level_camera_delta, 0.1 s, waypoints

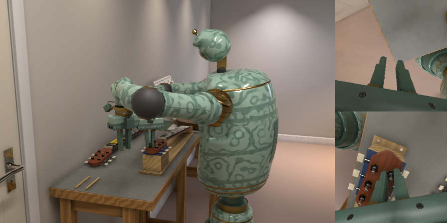R -74 481 1492, 0 100 1, -95 0 -32, 12. L -155 414 1255, -1 100 0, 78 1 62, 20. Base. Camera 606, 0 22 98, 100 -1 0

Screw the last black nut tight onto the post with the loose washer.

R500501499500544500488 L500500500500501500500 B500500500
